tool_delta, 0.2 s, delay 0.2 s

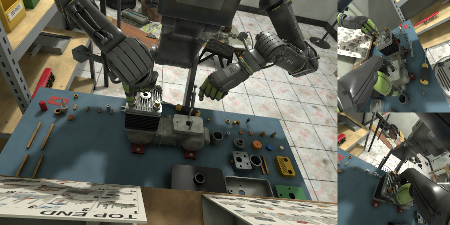R -21 434 426, 0 100 0, 18 0 98, 9, tips 15 30 125, 16 64 126, 6 44 74, -10 40 66, -21 39 59. L 233 480 518, 0 100 0, 95 0 30, 39, tips 15 -10 124, 15 -84 125, 7 -43 74, -10 -40 66, -21 -39 60. Base. Camera 662, 13 74 66, 98 -18 0

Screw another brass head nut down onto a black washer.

R500500500500500500491t500507500i500492500m500500500r500500500l500500500 L500500500t500501501i500500500m500500499r500500499l500500500 B500500500
